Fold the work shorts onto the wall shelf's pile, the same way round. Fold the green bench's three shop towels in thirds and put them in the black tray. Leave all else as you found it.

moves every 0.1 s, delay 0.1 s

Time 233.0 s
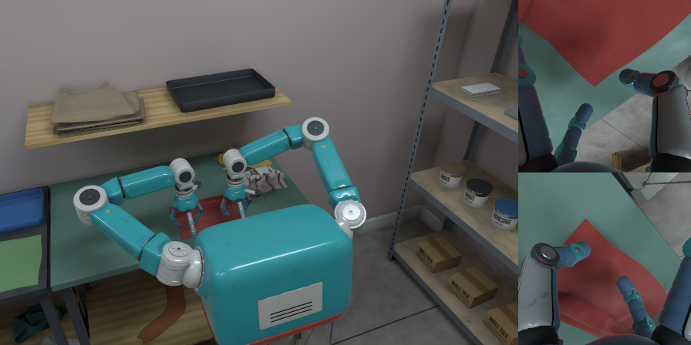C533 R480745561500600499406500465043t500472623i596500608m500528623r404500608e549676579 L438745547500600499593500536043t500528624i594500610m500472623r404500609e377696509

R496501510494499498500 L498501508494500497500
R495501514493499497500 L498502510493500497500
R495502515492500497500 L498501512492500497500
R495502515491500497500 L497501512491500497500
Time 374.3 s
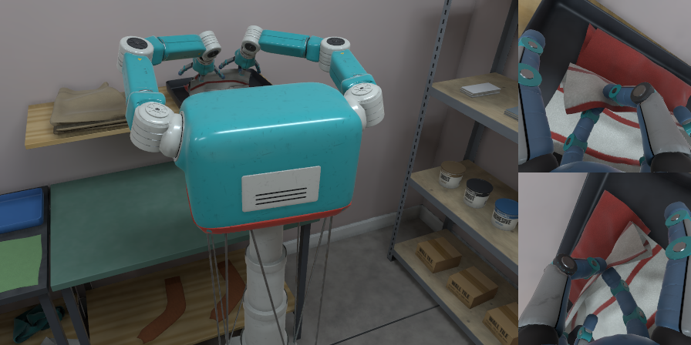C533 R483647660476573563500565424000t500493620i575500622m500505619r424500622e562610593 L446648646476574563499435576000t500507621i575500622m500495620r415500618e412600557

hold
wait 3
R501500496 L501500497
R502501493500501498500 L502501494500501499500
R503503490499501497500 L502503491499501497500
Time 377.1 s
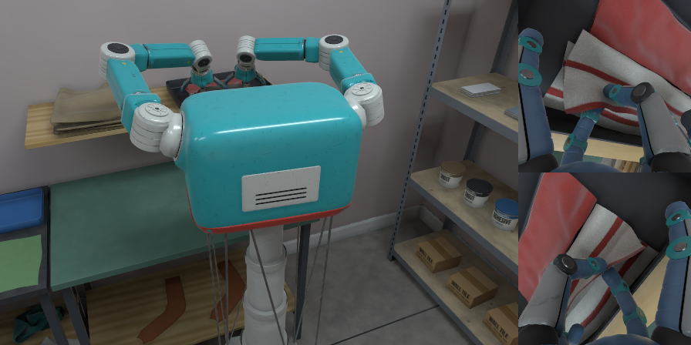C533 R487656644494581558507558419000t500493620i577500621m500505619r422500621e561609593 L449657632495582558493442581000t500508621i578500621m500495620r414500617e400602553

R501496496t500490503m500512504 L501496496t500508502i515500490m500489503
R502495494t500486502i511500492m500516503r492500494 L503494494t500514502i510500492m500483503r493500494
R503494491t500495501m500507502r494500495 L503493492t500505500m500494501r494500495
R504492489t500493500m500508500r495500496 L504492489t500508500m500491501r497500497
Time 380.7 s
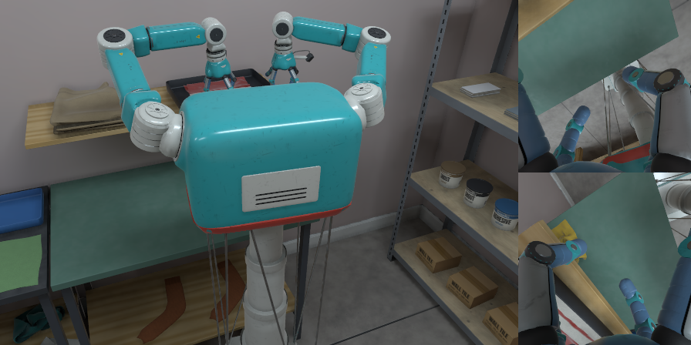C533 R524643607505600506415507447051t500468623i596500609m500533623r405500610e592602589 L470643587505600506585493553051t500532623i596500608m500468623r405500610e403592551

R512501491496513503500 L507500489496513504500
R510500492497511503500 L505500491497510502500
R507499494498508502500 L503500492498508502500
R505499495498505501500 L503500494498506502500
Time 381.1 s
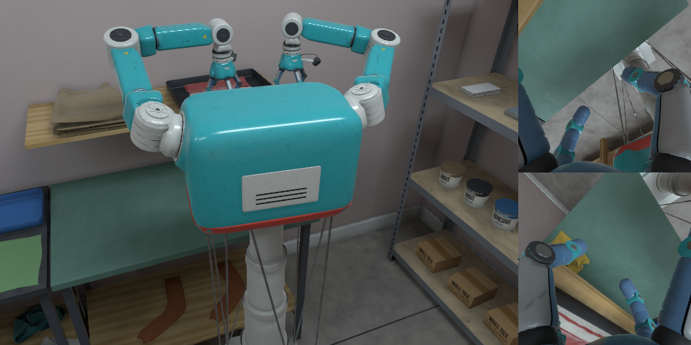C533 R528644604501600501407501462051t500468623i596500609m500533623r405500610e598603587 L472644583501600501592499538051t500532623i596500608m500468623r405500610e406592553

R502499497499503501500 L502499497499503501500
hold
hold
hold
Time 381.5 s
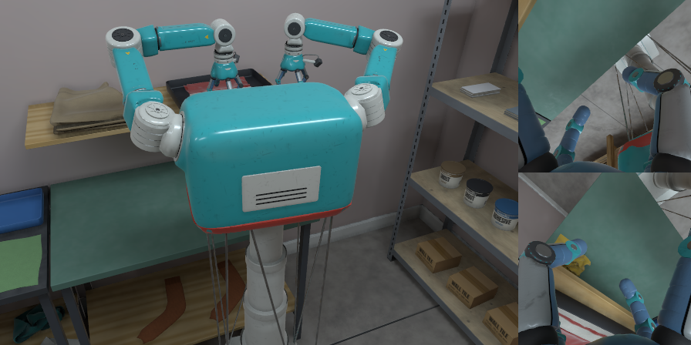C533 R529644604500600500406500465051t500468623i596500609m500533623r405500610e599603587 L473644582500600500593500536051t500532623i596500608m500468623r405500610e407592553

R501499499 L500500498
R501502499e500503500 L501502499e500503500
R500505499e499510501 L500505499e500507500
R500508499e499515502 L500508499e500513501
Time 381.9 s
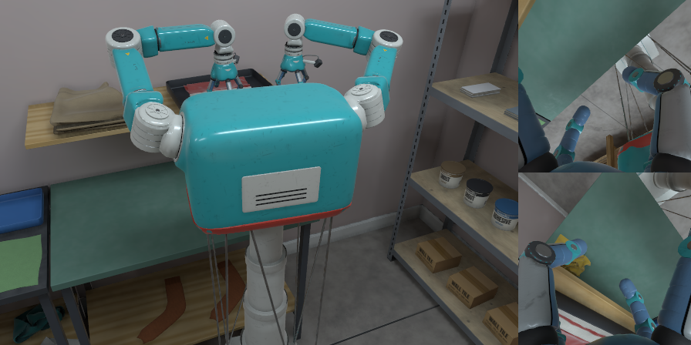C533 R529645604500600500406500465051t500468623i596500609m500533623r405500610e599604587 L473645582500600500593500536051t500532623i596500608m500468623r405500610e407593553

R500511499e499518501 L500512499e499517501
R500515499e499521501 L500515499e500519501
R501519499e499525501 L501518499e500522501
R500521499e499526501 L501520499e500524501
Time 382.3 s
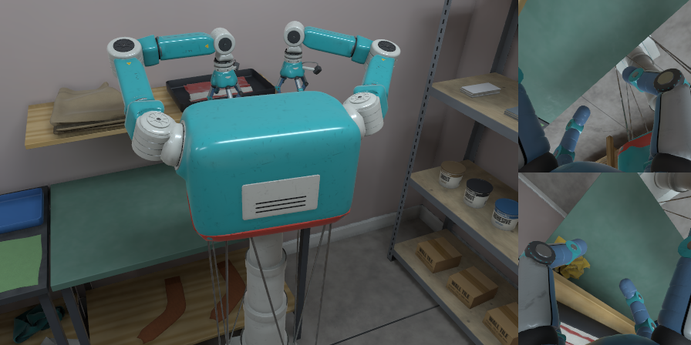C533 R529651604500600500406500465051t500468623i596500609m500533623r405500610e599611588 L473651582500600500593500536051t500532623i596500608m500468623r405500610e407599554

R500523498e499528502 L500523499e499526502
R500523498e500527502 L500524499e499525502
R500520499e500523501 L500520499e499522501
R501518499e499522501 L500518499e500521501
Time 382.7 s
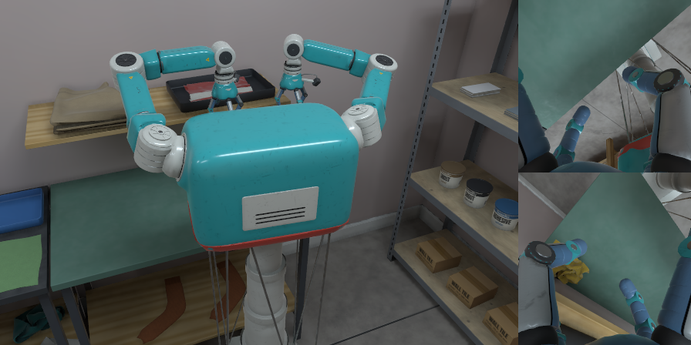C533 R529663604500600500406500465051t500468623i596500609m500533623r405500610e599626588 L473663582500600500593500536051t500532623i596500608m500468623r405500610e406613554

R501518499e499521501 L500517499e500521501
R500517499e499521501 L500517499e500520501
R500516499e499520501 L501517499e500519501
R500516499e499519501 L501516499e500519501
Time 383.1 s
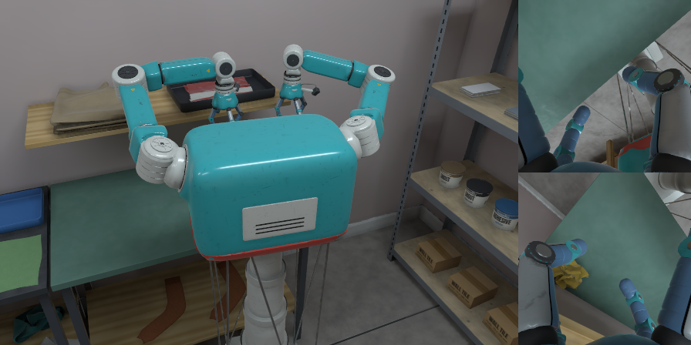C533 R529671604500600500406500465051t500468623i596500609m500533623r405500610e598635589 L473671582500600500593500536051t500532623i596500608m500468623r405500610e406621555

R500517499e499520501 L500516498e500520501
R500517499e499521501 L500517498e499520501
R500515499e499519501 L500516499e500519501
R500517499e499520501 L501517499e500520501
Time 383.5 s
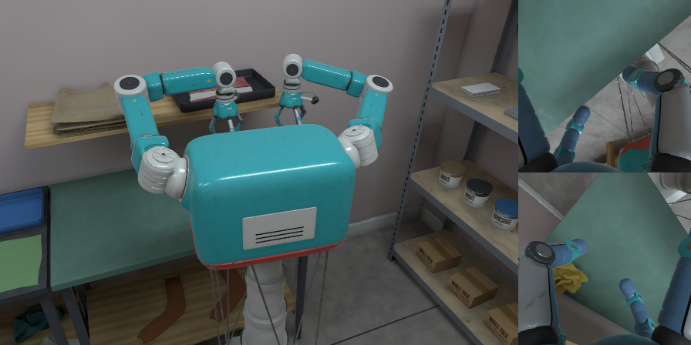C533 R529679604500600500406500465051t500468623i596500609m500533623r405500610e598643589 L473679582500600500593500536051t500532623i596500608m500468623r405500610e406630555

R501519499e500522501 L500519499e500521501
R501519499e499523501 L500519499e499522501
R500519499e499523502 L500519499e499523502
R500518499e499521502 L500518499e500520502
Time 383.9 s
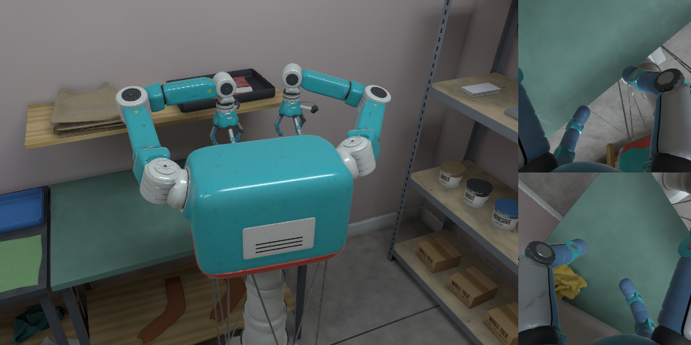C533 R529688604500600500406500465051t500468623i596500609m500533623r405500610e598653590 L473688582500600500593500536051t500532623i596500608m500468623r405500610e406639556

R500516499e499518501 L500516499e500518501
R501518499e499521502 L500518499e500521501
R500521499e499525502 L500521499e500524502
R500522499e499526502 L500522499e500526503
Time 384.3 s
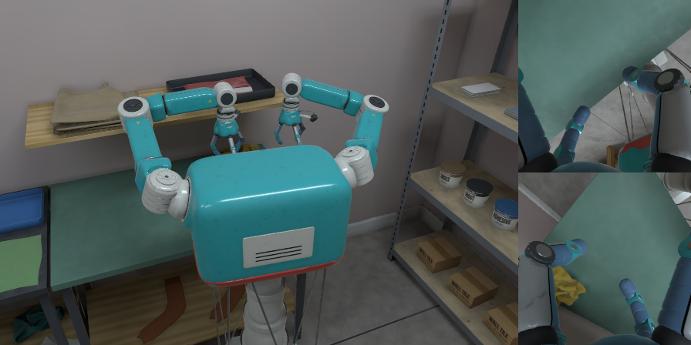C533 R529695604500600500406500465051t500468623i596500609m500533623r405500610e598660590 L473695582500600500593500536051t500532623i596500608m500468623r405500610e406646556

R500520499e499524502 L500519500e499523502
R500520499e499524502 L501520499e500523502
R501521499e499524502 L501521499e499524503
R501518499e499521502 L500518499e499522503
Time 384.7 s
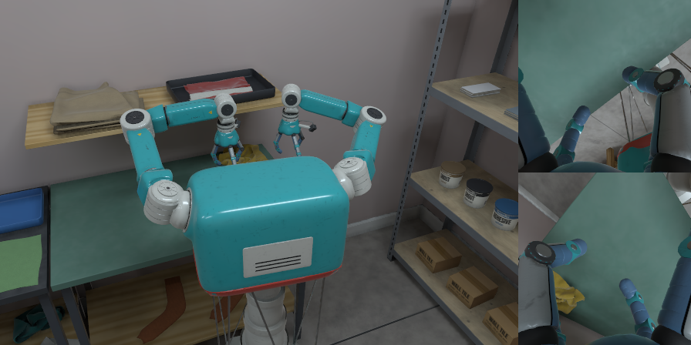C533 R529706604500600500406500465051t500468623i596500609m500533623r405500610e598673591 L473706582500600500593500536051t500532623i596500608m500468623r405500610e406659557

R500515499e499518502 L500515499e499517502
R500513499e499516502 L500514499e499515501
R500517499499500500500e499520503 L500516499e499520502
R500520499e499524503 L500520499e499525503
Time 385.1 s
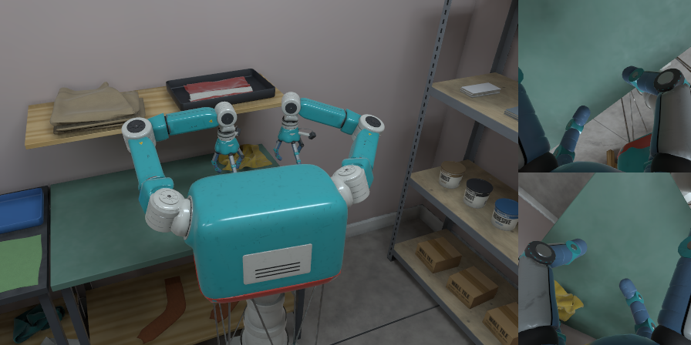C533 R529713604500600500406500465051t500468623i596500609m500533623r405500610e598681592 L473714582500600500593500536051t500532623i596500608m500468623r405500610e405667558

R500520500e499525503 L500521500e500526504
R500520499e499525503 L500520500e499523503
R500521499e499525503 L500521499e498524503
R500521499e499524503 L500521499e499525504
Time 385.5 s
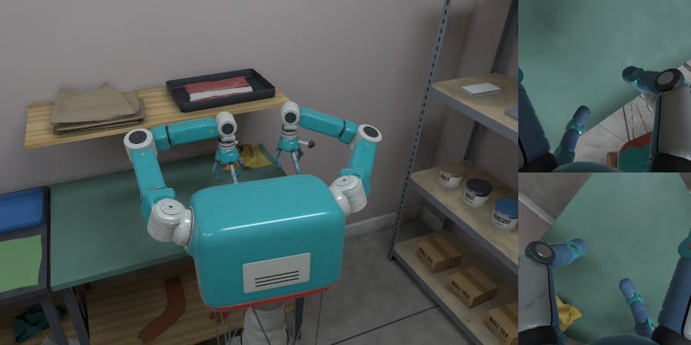C533 R529723604500600499406500465051t500468623i596500609m500533623r405500610e597692594 L473723582500600500593500536051t500532623i596500608m500468623r405500610e405678560

R500518499e499522503 L500518499e500523504
R501517499e499522503 L501517498e499521503
R501518499e499523504 L500518498e499522504
R500519499e499524504 L500519499e499524504
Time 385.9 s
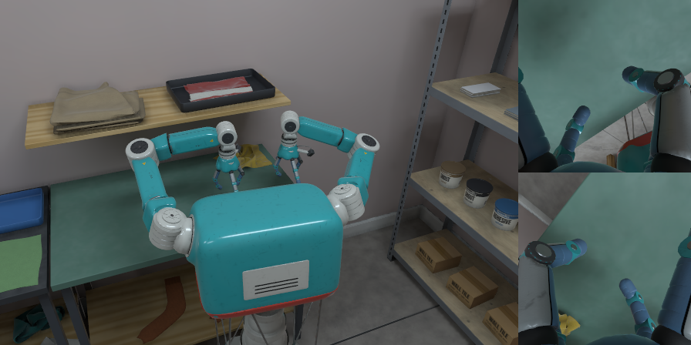C533 R529732604500600499406500465051t500468623i596500609m500533623r405500610e597702595 L473732582500600500593500536051t500532623i596500608m500468623r405500610e404687562

R500517499e498523504 L500517500e500524505
R500513499e498520504 L501513499e500520504
R500511498e498516504 L501511498e499516504
R501508499e499513503 L500508499e499512504
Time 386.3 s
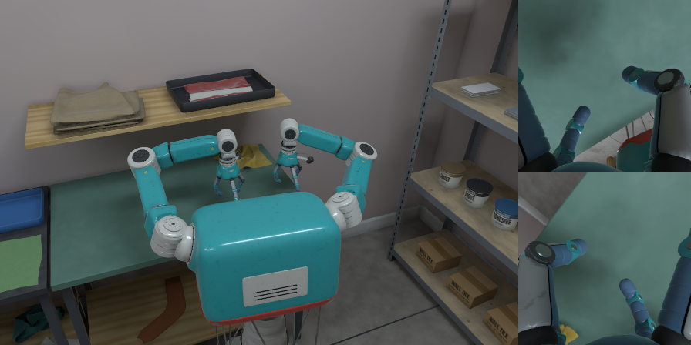C533 R529739604500600499406500465051t500468623i596500609m500533623r405500610e597711597 L473739582500600500593500536051t500532623i596500608m500468623r405500610e404696563

R500503499501500500500e500507501 L500503499e500508502
Re498505501
R500500499
hold
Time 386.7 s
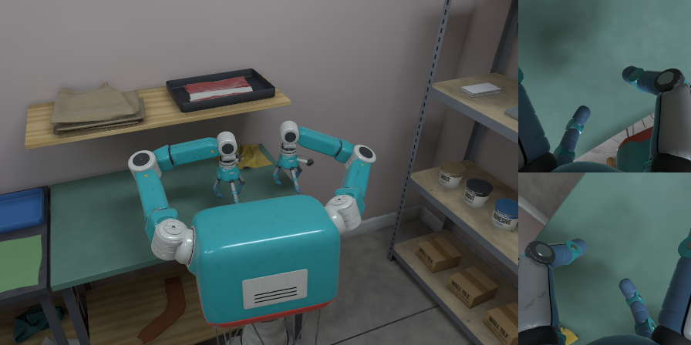C533 R529740604500600500406500465051t500468623i596500609m500533623r405500610e596713597 L473740582500600500593500536051t500532623i596500608m500468623r405500610e404698564

hold
hold
R498502505503500501500e501495499
R495505513506500502500e503490498
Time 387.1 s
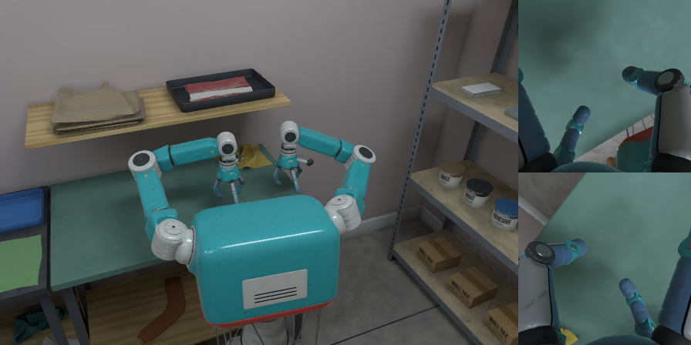C533 R529740604500600500406500465051t500468623i596500609m500533623r405500610e596713597 L473740582500600500593500536051t500532623i596500608m500468623r405500610e404698564

R491507522509500504500e505487497
R488510531512499505500e500493499
R486511536512499505500e495502502
R484510538510500504500e492507504
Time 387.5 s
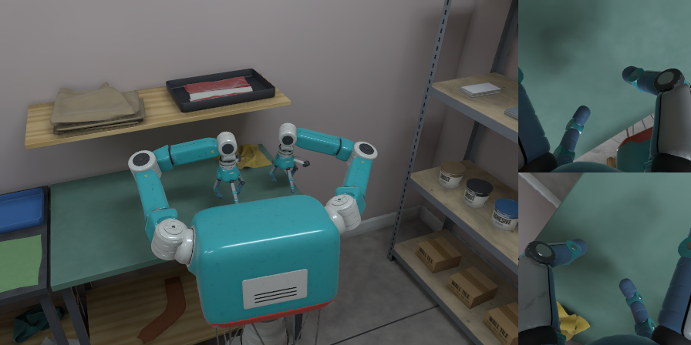C533 R523745618494598517407500464051t500468623i596500609m500533623r405500610e597710597 L473740582500600500593500536051t500532623i596500608m500468623r405500610e404698564

R484506539506500502500
R484502539
R484501541
R484500541500500500500
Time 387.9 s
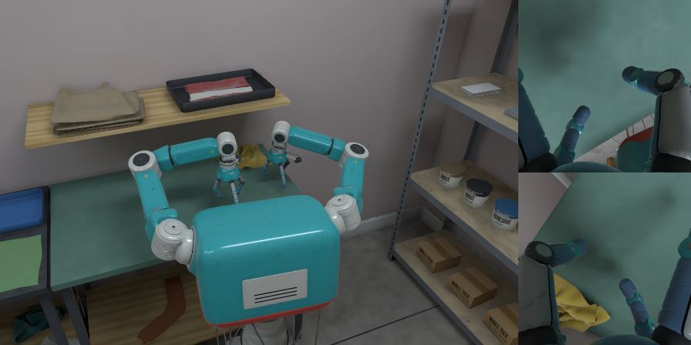C533 R516747636492597521407500464051t500468623i596500609m500533623r405500610e588712600 L473740582500600500593500536051t500532623i596500608m500468623r405500610e404698564

R484500541499501500500
R484500540
R485501539500500500500
R486500536
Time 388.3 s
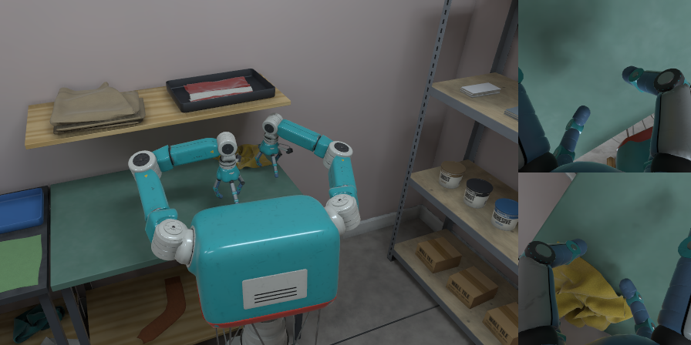C533 R510748653492598519406500465051t500468623i596500609m500533623r405500610e572711602 L473740582500600500593500536051t500532623i596500608m500468623r405500610e404698564

R489499528500500499500
R493499518
R496499508
R499499502
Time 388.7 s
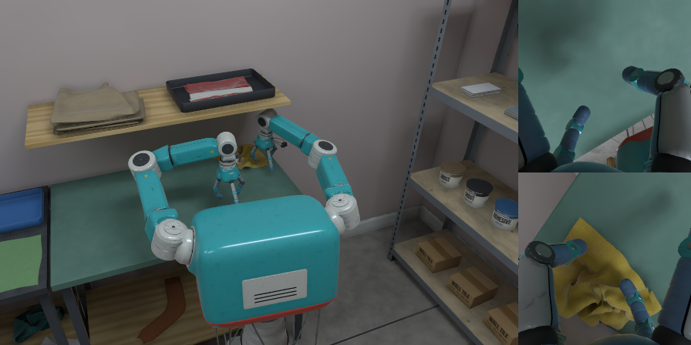C533 R506748662494598518407501465051t500468623i596500609m500533623r405500610e562710602 L473740582500600500593500536051t500532623i596500608m500468623r405500610e404698564

hold
hold
R500505502498500500500
R499512504496500499500
R498515504496500498500
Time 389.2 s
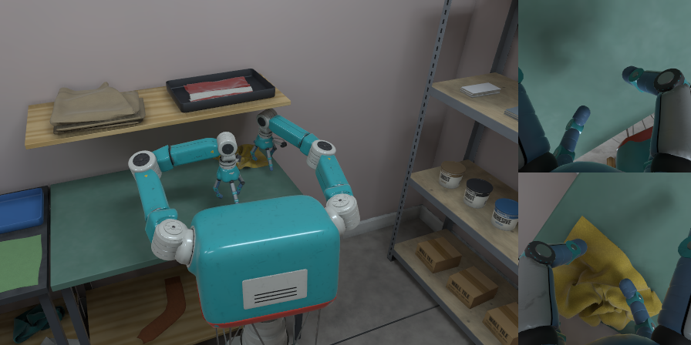C533 R506750663494598517407500465051t500468623i596500609m500533623r405500610e557711602 L473740582500600500593500536051t500532623i596500608m500468623r405500610e404698564

R499514504497500498500
R500514505497500499500
R500514505496500499500
R499508503
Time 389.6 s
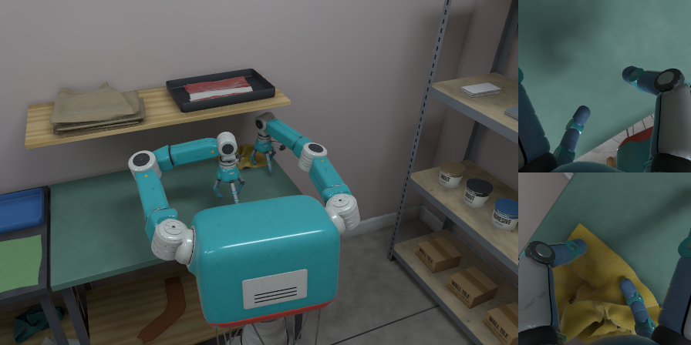C533 R506757665496599511407500464051t500468623i596500609m500533623r405500610e548712600 L473740582500600500593500536051t500532623i596500608m500468623r405500610e404698564

hold
hold
hold
Rr498500498
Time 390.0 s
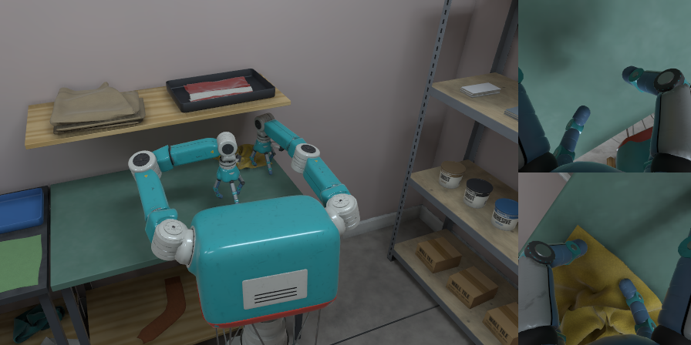C533 R506758666496599510407500464050t500468623i596500609m500532623r405500610e545712599 L473740582500600500593500536051t500532623i596500608m500468623r405500610e404698564

Rt500506499i499500501m500491498r499500499
Rt500512496i497500503m500482494r502500502
Rt500517494i494500505m500476491r505500504
Rt500514495i494500505m500481492r506500505
Rt500492504i502500498m500511505r496500497
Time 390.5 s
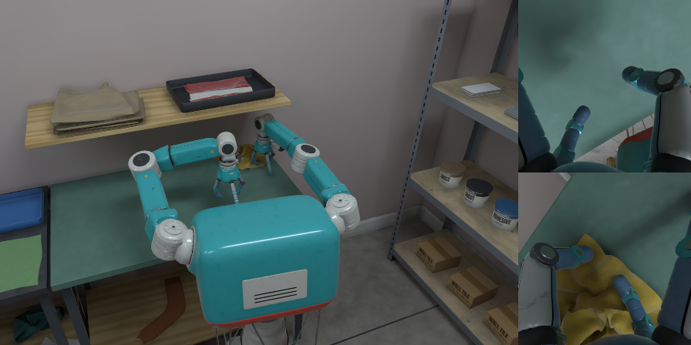C533 R506759666497599509407500464020t500481618i593500612m500514617r408500613e545712599 L473740582500600500593500536051t500532623i596500608m500468623r405500610e404698564

Ri501500499
Ri502500498r496500497
Rt500490503i503500497r497500497
Rm500506502r497500497
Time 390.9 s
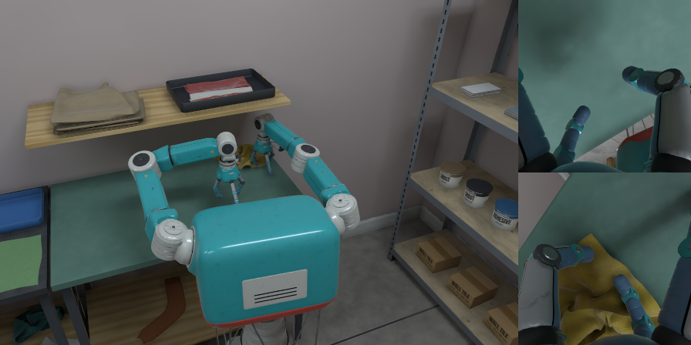C533 R505758666496599510407500464035t500475622i594500611m500524622r406500611e545712599 L473740582500600500593500536051t500532623i596500608m500468623r405500610e404698564

Ri502500498m500507502r498500498 L500499500
R500499500t500493502
Rt500492502m500508502
Rt500493501m500507501
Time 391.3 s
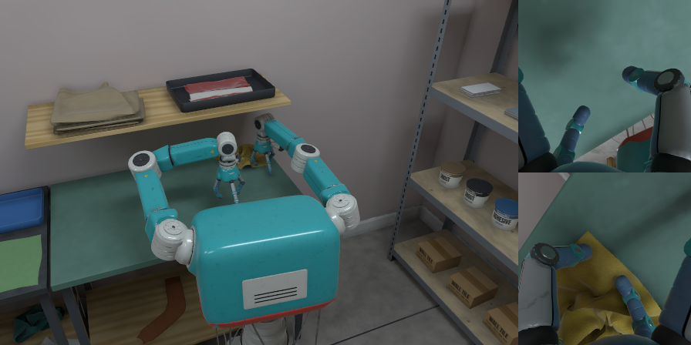C533 R505758666496599509407500464040t500473623i596500608m500526623r404500609e545712599 L473740582500600500593500536051t500532623i596500608m500468623r405500610e404698564

R501500499m500507501
Rt500496501
R501501499t500496501m500506501
R502503500t500501500i500500501m500497500
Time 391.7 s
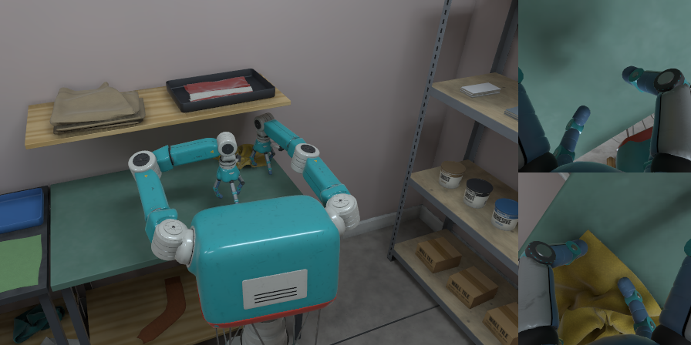C533 R505758666496599510407500464048t500469623i596500608m500530623r404500609e545712599 L473740582500600500593500536051t500532623i596500608m500468623r405500610e404698564

R502504500t500508497i498500502m500487496r503500503
Rt500514495i495500504m500478492r505500504
Rt500517494i495500504m500476490
Ri495500504r505500504
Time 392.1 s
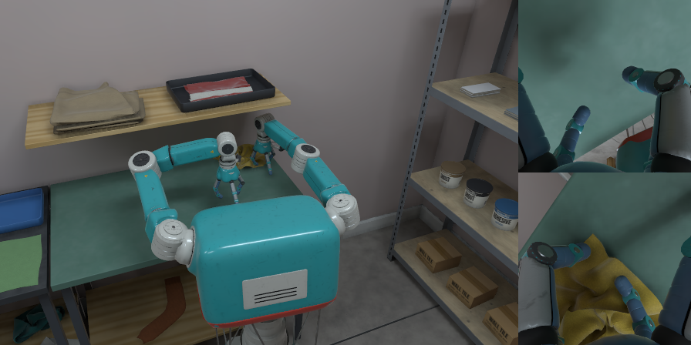C533 R506759666496599510407500464025t500478619i594500611m500517619r407500611e545712599 L473740582500600500593500536051t500532623i596500608m500468623r405500610e404698564

Rt500490505i504500497m500515506r496500496
R501499499t500488507m500518509
Rt500489506
Rt500492504
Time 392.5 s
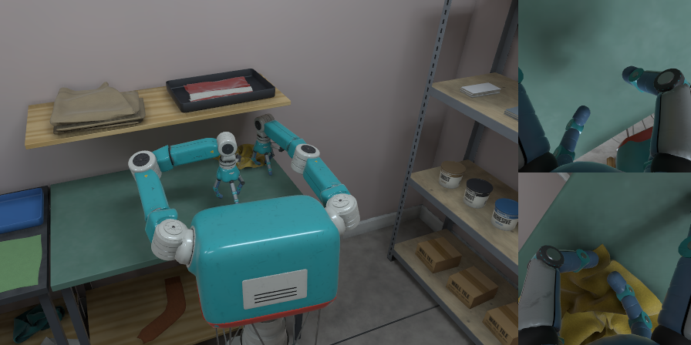C533 R506758666496599510407500464028t500479621i596500609m500520621r406500610e546712599 L473740582500600500593500536051t500532623i596500608m500468623r405500610e404698564

Rt500495503m500504502r499500500
hold
Rt500499502m500500502
Rt500506499i499500501m500493498r502500502
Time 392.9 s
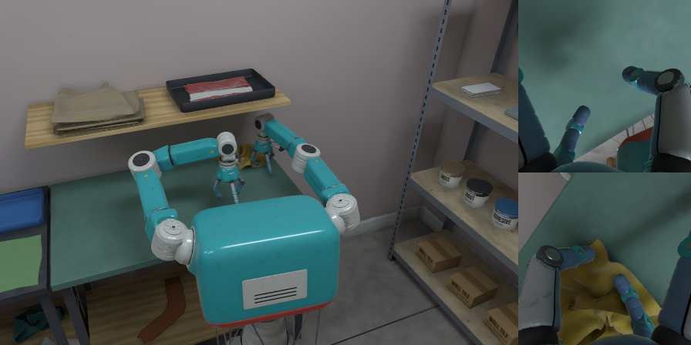C533 R506758666496599510407500464031t500478623i597500608m500523622r403500608e546712599 L473740582500600500593500536051t500532623i596500608m500468623r405500610e404698564

Rt500512495i496500503m500484493r503500503
Rt500516493i494500505m500480490r506500505
Rt500508497m500489495r507500505
Rt500489505i503500497m500511506r497500498
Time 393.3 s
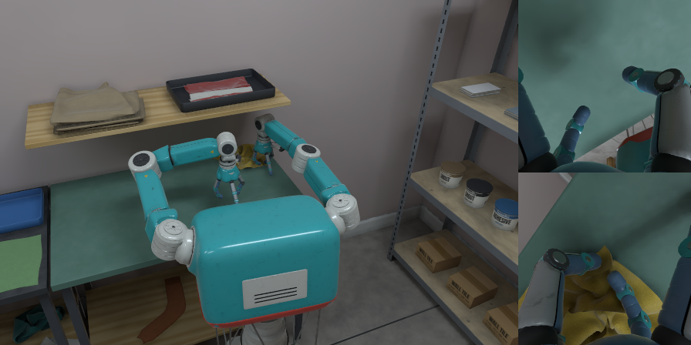C533 R506759666497599509407500464008t500489618i593500611m500510618r406500611e546712599 L473740582500600500593500536051t500532623i596500608m500468623r405500610e404698564

Rt500486507i504500497m500514508
Rt500484507i504500496
Rt500487505i502500498m500508503
Rt500496503m500503502
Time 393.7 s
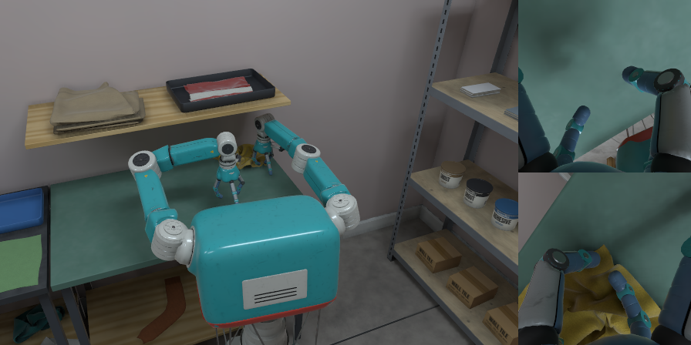C533 R506758666496599510407500464020t500483622i596500608m500516622r405500609e546712599 L473740582500600500593500536051t500532623i596500608m500468623r405500610e404698564

R501503500t500504500i498500502m500496499r501500501
Rt500509497i497500503m500489496r505500504
Rt500513494i495500504m500483491
Rt500512493i495500504m500483490r505500504
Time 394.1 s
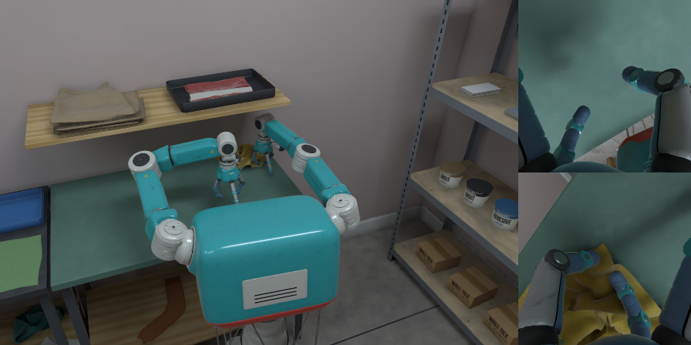C533 R506758666496599510407500464015t500486622i596500609m500514621r405500610e546712599 L473740582500600500593500536051t500532623i596500608m500468623r405500610e404698564

Rt500509495i495500504m500487492r505500504
Rt500507497i495500504r505500504
Ri495500504m500489494r506500504
Rt500508496i495500504r506500504
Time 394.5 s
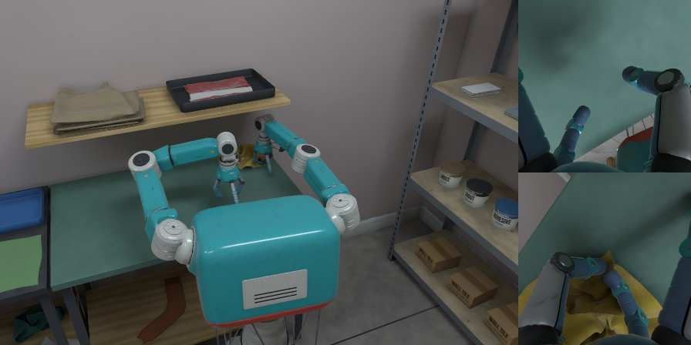C533 R506759666496600509407500464000t500493619i592500612m500506617r412500615e546712599 L473740582500600500593500536051t500532623i596500608m500468623r405500610e404698564

Rt500509496i495500504m500487493r506500504
Rt500510495i495500504m500487492r506500503
Rm500486492r505500503
R500500500t500510494i495500504m500485491
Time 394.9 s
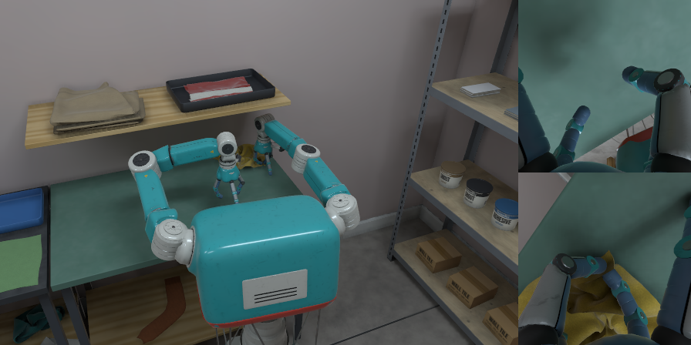C533 R506759666496600509407500464000t500493620i591500613m500506618r418500619e546712599 L473740582500600500593500536051t500532623i596500608m500468623r405500610e404698564

Ri494500504r504500502
Rt500511494r503500501
Rr502500501
Ri494500504r502500501
Rt500511493m500484490
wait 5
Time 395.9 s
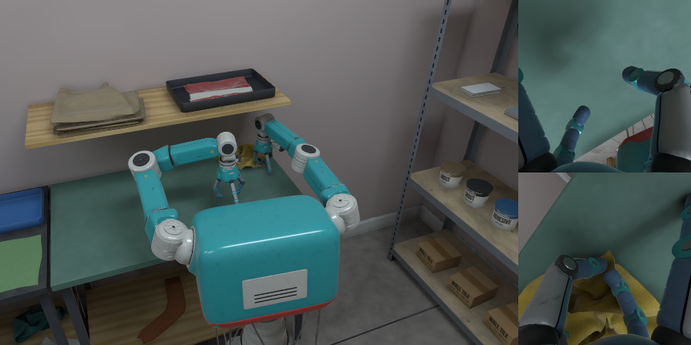C533 R506758666497600509407500464000t500494620i589500615m500507620r424500622e545712599 L473740582500600500593500536051t500532623i596500608m500468623r405500610e404698564

R501497499
R501492497 L499499500500501500500
R503487494i494500504 L498499501
R504483490m500483489 L498499501500501500500
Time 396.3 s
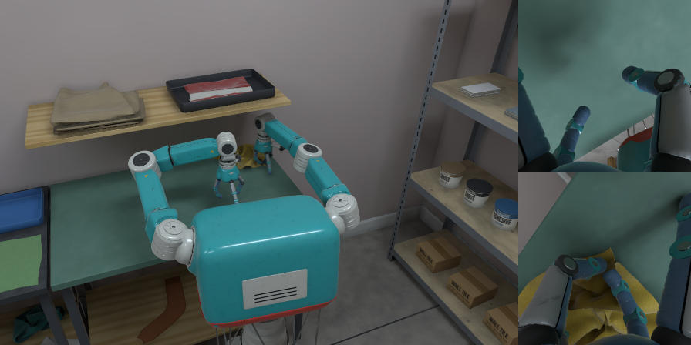C533 R506757665497600509407500464000t500494621i585500618m500506620r424500622e547712600 L472740582500600500594500535051t500532623i596500608m500468623r405500610e404698564

R505483485500501500500i497500502 L497500502500502500500
R506485480t500509495m500487492 L496500502500503500500
R508489474499502500500t500505498m500493497 L496500502
R510494469498503500500t500504498m500494497 L497500503500502500500
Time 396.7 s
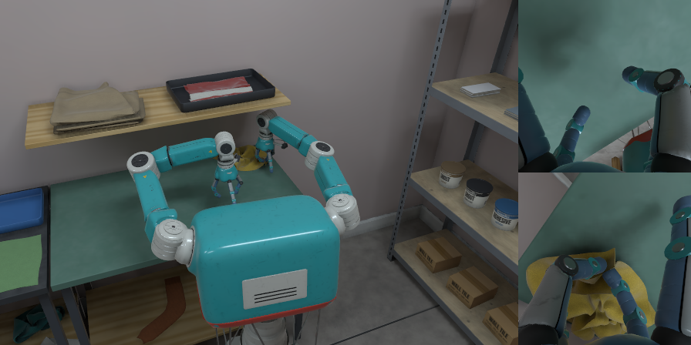C533 R509750656497600509406500466000t500493621i581500620m500506620r424500622e563712602 L471741584500600500595500532051t500532623i596500608m500468623r405500610e403699563

R510497468498503500500i501500499 L496500503500503500500
R510498468498502499500t500507496m500491495 L495500503501503500500
R510497467498502499500t500509495m500488493e525502499 L496500503501502500500
R510497467498503500500t500507496i498500501m500491495e524500498 L496500503500502500500
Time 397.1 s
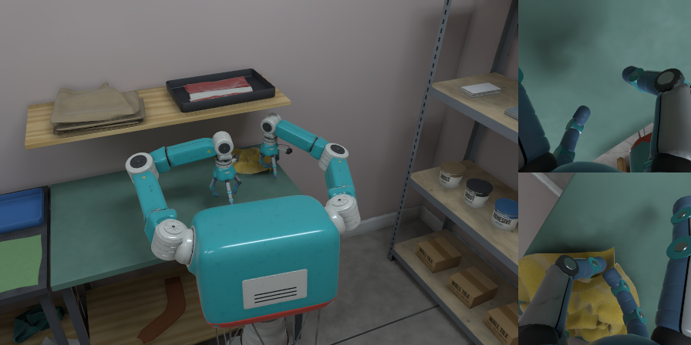C533 R513750644498600508405500470000t500493621i582500619m500506620r424500622e573714602 L469741585501600500596500528051t500532623i596500608m500468623r405500610e402700563

R510497468498503500500t500508495m500489493e523499497 L496500503500502501500
R510497468498502500500t500507496i497500502m500491495e520493497 L496500503500502501500
R510498467498502499500t500504498i497500501m500494497e520492496 L496500502500503500500
R510497467498503500500t500506497i499500501m500492496 L496500503500503500500
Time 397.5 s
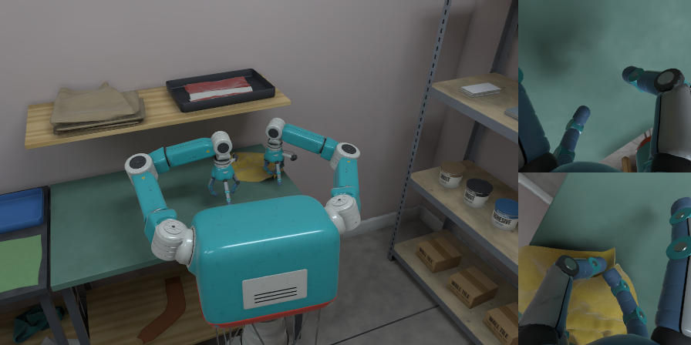C533 R517749631498600506404500473000t500493621i580500620m500506620r424500622e583713601 L467742587500600500597500525051t500532623i596500608m500468623r405500610e401700563

R510497468498503500500t500505498m500494497 L496500503500503500500
R510497469498503500500i499500500e515491495 L496500503500502500500
R509497468498503499500i502500499e516487494 L496500503501502500500
R510496467498503499500t500506497m500492496 L496500502501503500500
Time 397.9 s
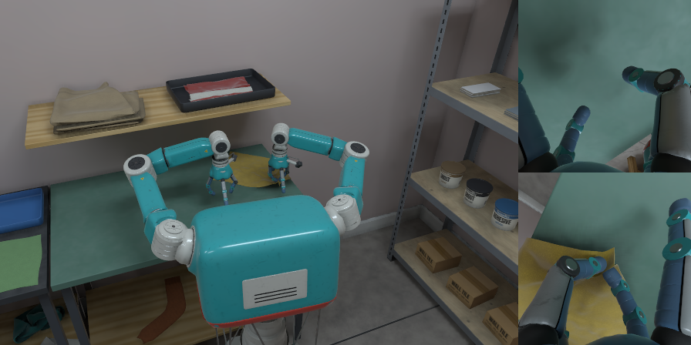C533 R521748617499600504402500478000t500493622i578500621m500507621r424500622e591710599 L465742589500600500598500522051t500532623i596500608m500468623r405500610e400701563

R510497468498502500500t500505497i500500499m500493496 L496500502500503500500
R509498471498502500500i501500499 L496500503500502500500
R507498475498502500500 L497499502500502500500
R507497479499502499500i498500501 L498499502
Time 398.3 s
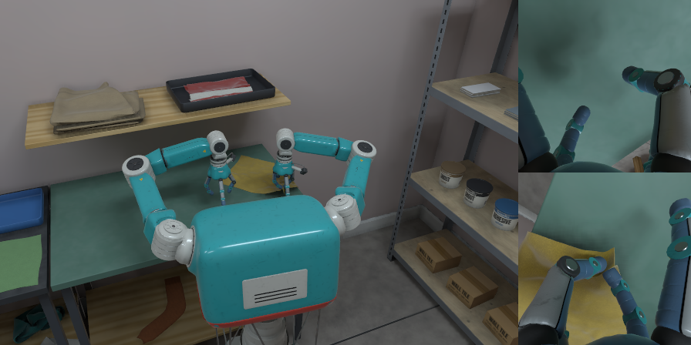C533 R526748603499600501402500482000t500493622i580500620m500507621r424500622e598708596 L463743590500600500599500517051t500532623i596500608m500468623r405500610e399702562

R505498484499502499500 L498499501
R503498489 L499500500500501500500
R502498493
L500499500
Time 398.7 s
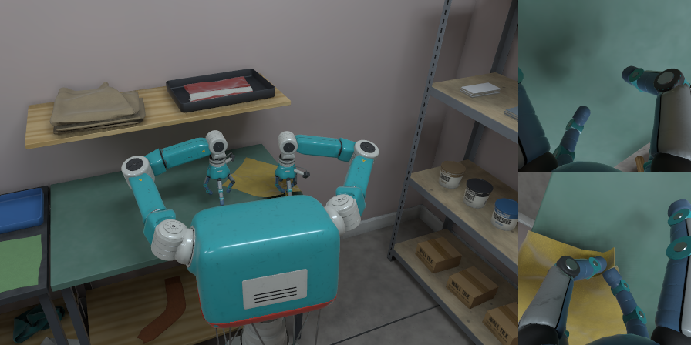C533 R527747598500600501401500484000t500493622i578500621m500507621r424500622e599707596 L463743591500600500599500516051t500532623i596500608m500468623r405500610e398702562

R500499499i499500500
hold
Ri499500500
Ri499500500
